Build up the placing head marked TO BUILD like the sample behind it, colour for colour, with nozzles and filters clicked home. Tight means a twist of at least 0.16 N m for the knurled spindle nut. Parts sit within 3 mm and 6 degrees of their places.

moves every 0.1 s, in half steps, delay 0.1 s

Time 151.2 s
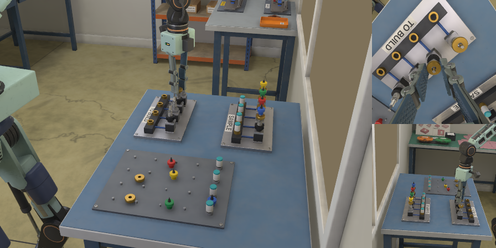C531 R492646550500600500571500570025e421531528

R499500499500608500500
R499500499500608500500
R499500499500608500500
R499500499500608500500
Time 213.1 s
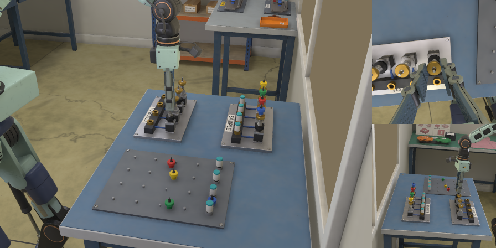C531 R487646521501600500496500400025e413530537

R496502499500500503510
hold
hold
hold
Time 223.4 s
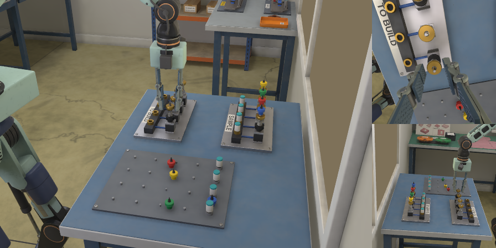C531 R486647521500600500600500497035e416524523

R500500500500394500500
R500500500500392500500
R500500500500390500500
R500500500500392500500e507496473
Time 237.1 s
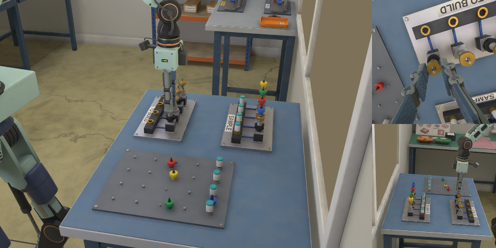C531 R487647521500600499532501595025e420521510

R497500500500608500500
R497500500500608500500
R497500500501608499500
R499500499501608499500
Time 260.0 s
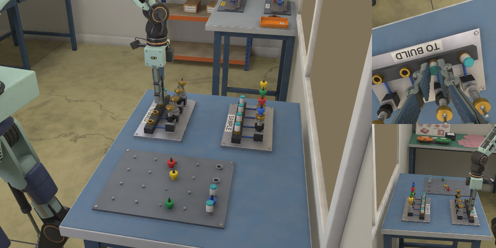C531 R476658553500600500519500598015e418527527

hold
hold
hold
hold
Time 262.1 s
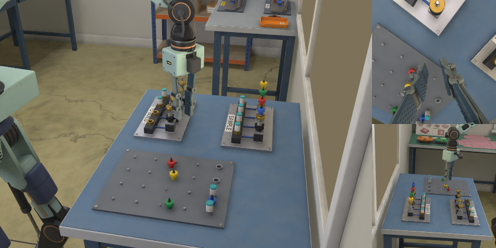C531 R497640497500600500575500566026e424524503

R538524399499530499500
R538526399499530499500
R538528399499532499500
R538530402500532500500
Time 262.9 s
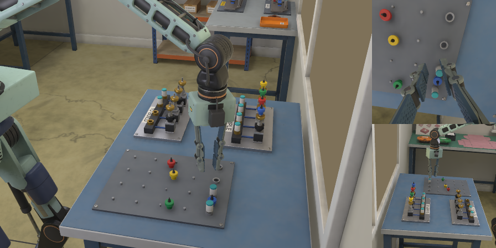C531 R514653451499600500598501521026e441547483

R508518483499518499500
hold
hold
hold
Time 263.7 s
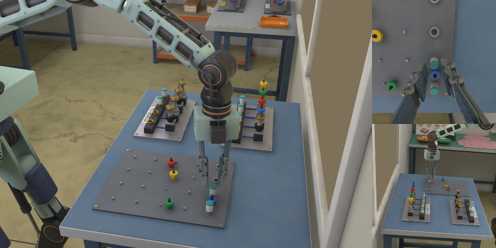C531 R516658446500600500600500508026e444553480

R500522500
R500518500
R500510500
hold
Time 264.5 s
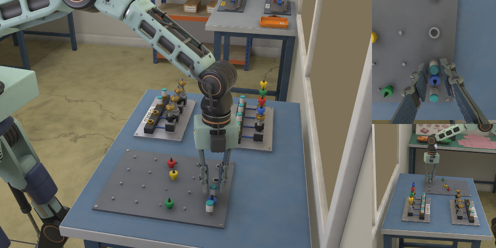C531 R516663446500600500600500508022e445555480

hold
hold
hold
hold
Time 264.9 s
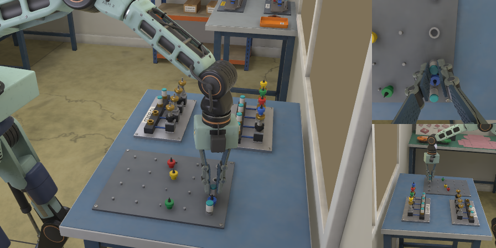C531 R516663446500600500600500508016e445556480

hold
R500480500
R500456500500498500500
R499428504500488500500
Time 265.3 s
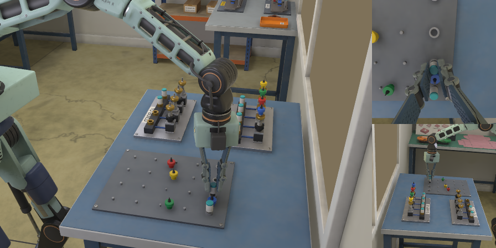C531 R516660446500600500600500508015e444555480

R496412510500478500500e480452514
R489406526499472501500
R479412544499472501500
R469424562500472500500
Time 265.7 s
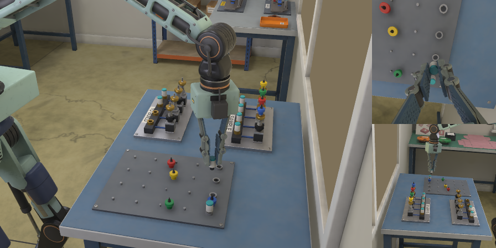C531 R515641450500600500597500525015e440544483

R462438575501472501500
R461456585500472503500
R461466591500470503500
R458476594500470503500
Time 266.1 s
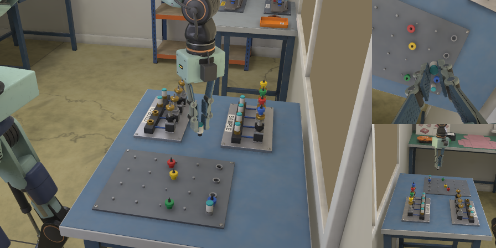C531 R506629467501600500589500545015e430528492

R455484594500472503500
R455494594501472501500
R457498595501472501500
R455504596500472500500
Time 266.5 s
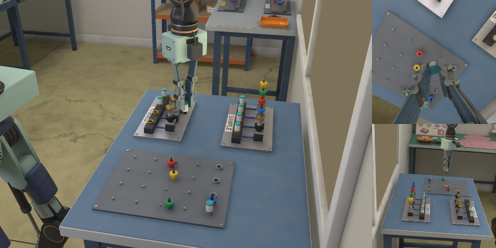C531 R497626488500600500577500564015e420519500

R457510595500472500500
R455516594501472501500
R457520592501472501500
R458528594500472500500
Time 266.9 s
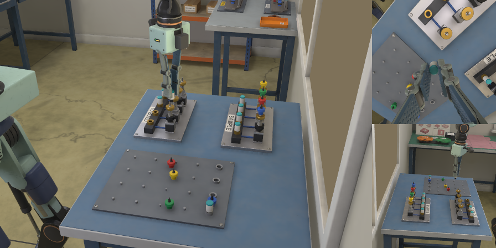C531 R488628506500600500564500577015e412514506

R458534591500472500500
R460544587501472501500
R462552581501472501500
R468564569500472500500
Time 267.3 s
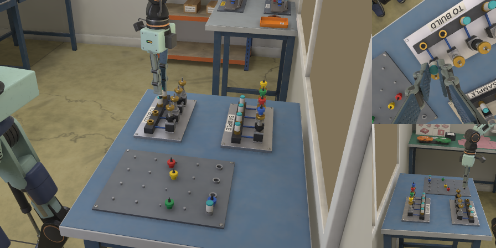C531 R478637528500600500543500590015e410514513

R473570555500472500500
R483562534501472499500
R493544513501474499500
R497522503501484501500
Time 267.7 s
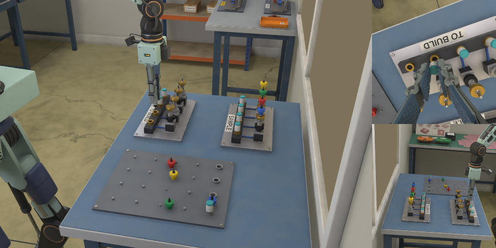C531 R474651539500600499523501597015e413519519

R500508500
hold
hold
R500506500
R503512500
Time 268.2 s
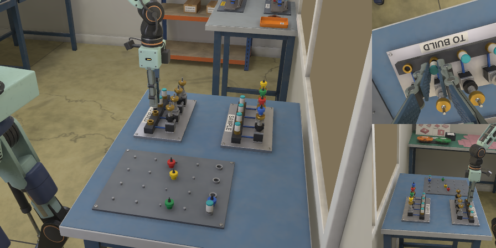C531 R474653539500600500518500598015e415521519

R503514500
R500512500
R500512500
R500512500
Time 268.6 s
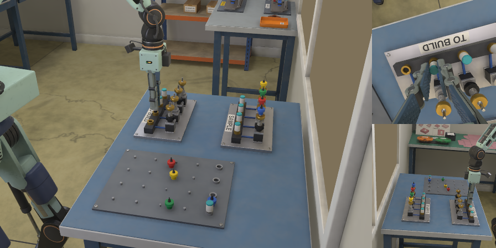C531 R474655539499600500519500598015e417522519

R500512500
R500514500
R500522500
R500530500500500500500
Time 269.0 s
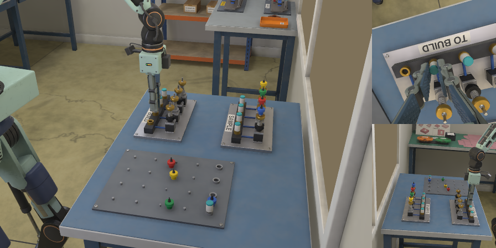C531 R474657539500600500519500598015e418523520

R500534500
R500534500
R500534500
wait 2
R500520500
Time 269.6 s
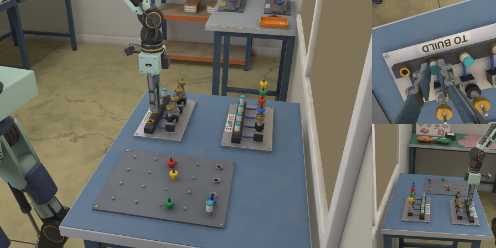C531 R474657539500600500519500598015e418523520

R500506500
R500500500
R500496500
hold
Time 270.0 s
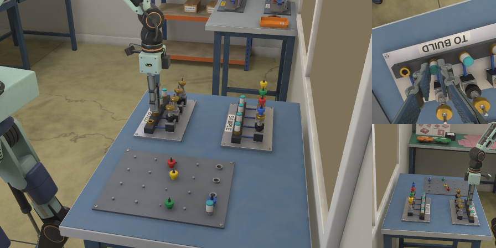C531 R474657539500600500519500598015e417523520

hold
hold
R500496500500500500510
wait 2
R500500500
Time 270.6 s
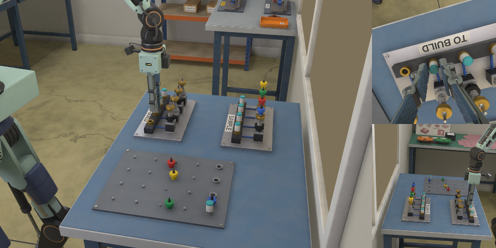C531 R474657539500600500519500598026e417522519

hold
hold
R500478500
R501454496500498500500
R508434477500486500500
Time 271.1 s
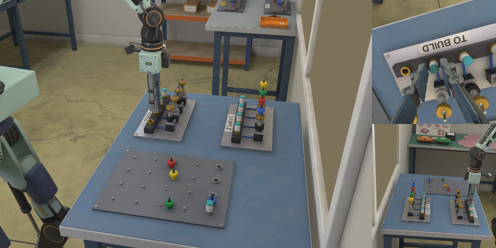C531 R474655539500600500519500598026e416522519

R517428455500474500500
R526440431500470500500
R533460412499470501500
R538478402499470501500e510498456
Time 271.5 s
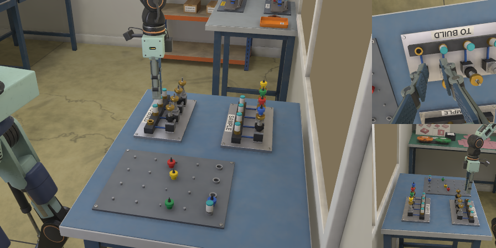C531 R477641529501600500503500600026e412515511

R539488398500468500500e515504456
R538496399500468500500
R539504398500470500500
R540508397497470500500
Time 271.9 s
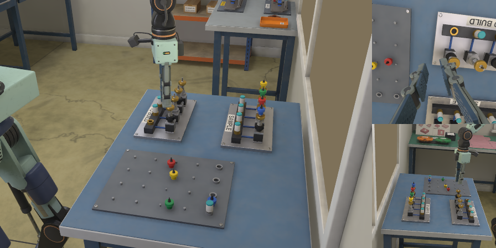C531 R485637508500600501479499598026e415515500

R538510397497468500500
R538512399499468499500
R538516397500470500500
R538518399500470500500
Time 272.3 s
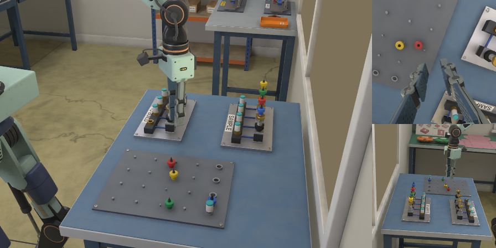C531 R493639488500600500459500591026e421520489

R539520401499470499500
R538522399499468499500
R538524399499468499500
R536528401499470499500
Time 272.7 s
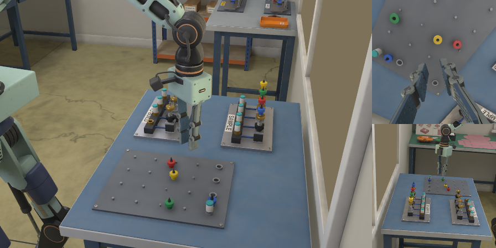C531 R502643462499600500436500577026e428529476

R538530402499470499500
R535534405500470497500
R532536416501470499500
R524534436499468499500
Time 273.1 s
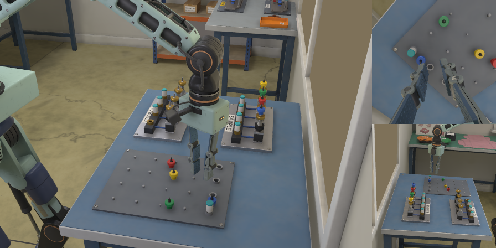C531 R509649443499600500422499563026e434542463

R515530462499470499500
R507516484499482499500
hold
hold
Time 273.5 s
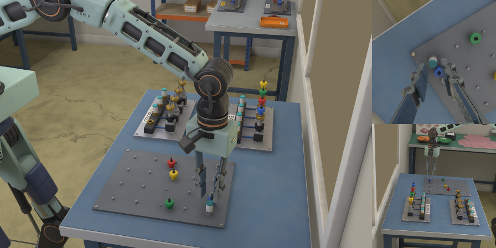C531 R513656431499600501410499543026e437552457

hold
hold
R500508500
R501514499
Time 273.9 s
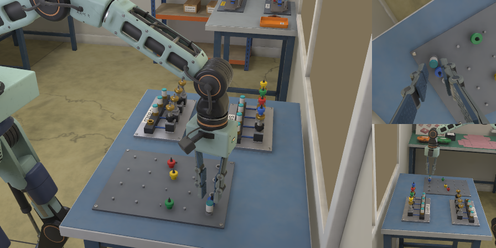C531 R513656431500600500410500543026e437552457

R501524499
R500528500
R500526500
R500518500
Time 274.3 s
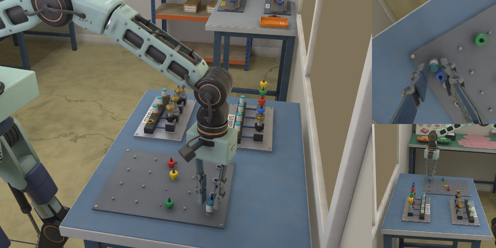C531 R513661431500600500410500543026e438554456

R500510500
hold
hold
hold
R500500500500500500474
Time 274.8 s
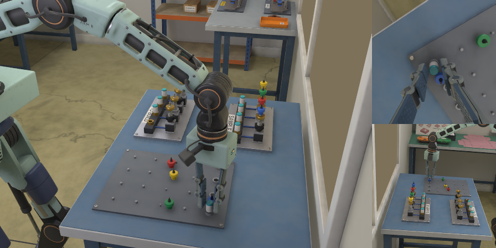C531 R513663431500600500410500543026e438556456

hold
hold
hold
hold
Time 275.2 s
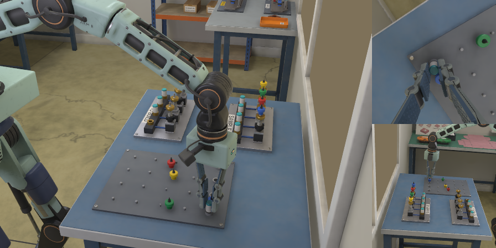C531 R513663431500600500410500543016e438556456

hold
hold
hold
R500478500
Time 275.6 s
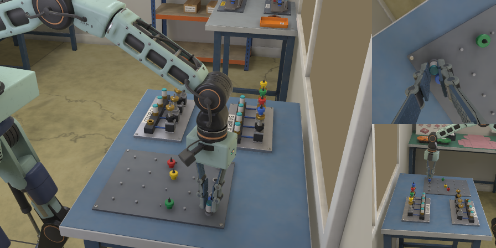C531 R513663431500600500410500543015e438556456

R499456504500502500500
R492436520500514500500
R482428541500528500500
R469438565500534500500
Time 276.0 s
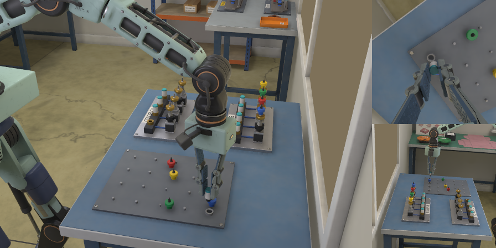C531 R513655433500600500412500547016e436550458

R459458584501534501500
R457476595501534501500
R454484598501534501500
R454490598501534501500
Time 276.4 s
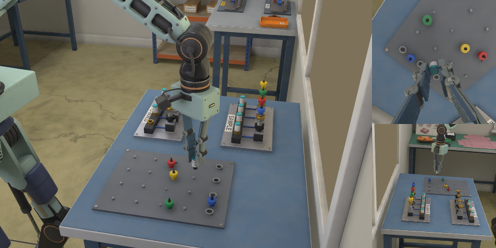C531 R504645453501600500429501571016e429533468

R454494598501534501500
R455498596500534503500
R457500598501534501500
R455502596501534501500e476472561
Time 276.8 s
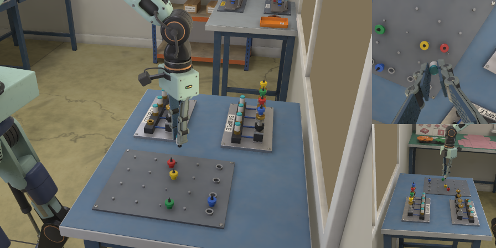C531 R494643474501600500450501587015e423523481

R455504596501534501500
R455508596501534501500
R454510598501534501500
R454512598500532500500
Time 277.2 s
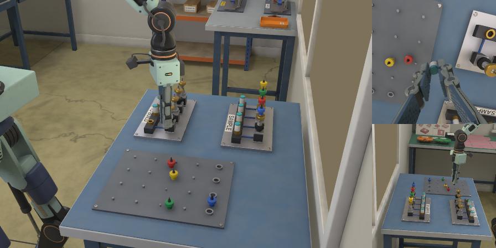C531 R484645496500600500475500597015e418517494

R455516596500534500500
R457522592501534501500
R461524585501534501500
R471526564501534501500
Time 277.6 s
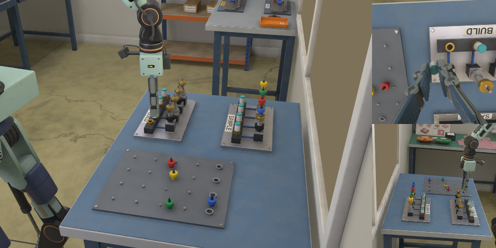C531 R474649516500600500500500600015e414516506

R480524540500532500500
R493516516500520500500
R499504504
hold
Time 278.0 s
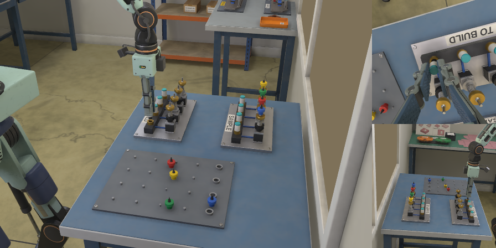C531 R471653524500600499519501598015e414517513

hold
R500506500
R500512500
R500514500
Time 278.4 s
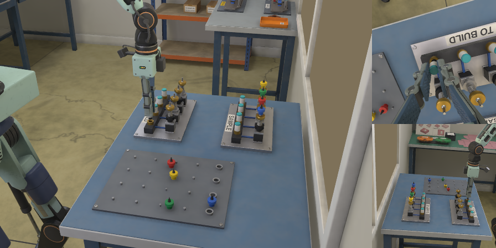C531 R471654524500600499519501598015e414517513

R500514500
R500512500
R500512500
R500514500
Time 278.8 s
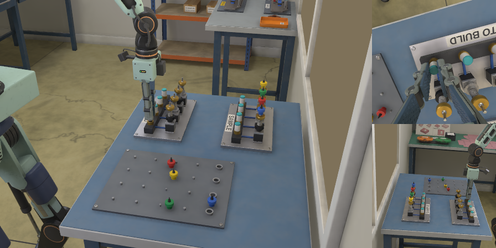C531 R471656524500600499519500598015e416519514

R500514500
R500520500
R500528500
R500532500
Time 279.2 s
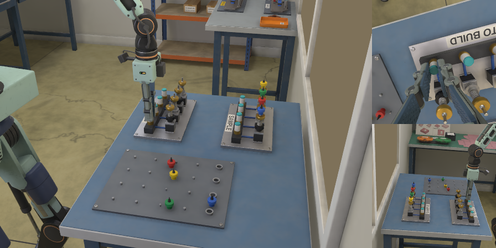C531 R471657524500600500519500598015e416520514

R500534500
hold
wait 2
R501518499
R501506499
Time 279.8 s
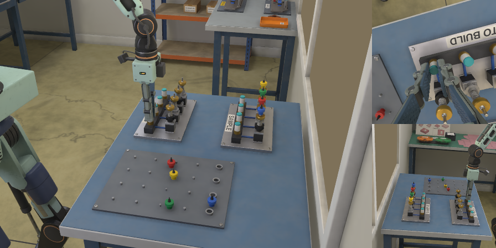C531 R471657524500600500518500598015e417520514

R500500500
R500496500500500500500
hold
hold
hold
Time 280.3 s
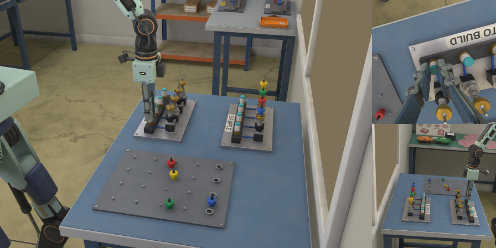C531 R471657524500600500518500598015e416519514

R501496499500500500515
hold
hold
hold
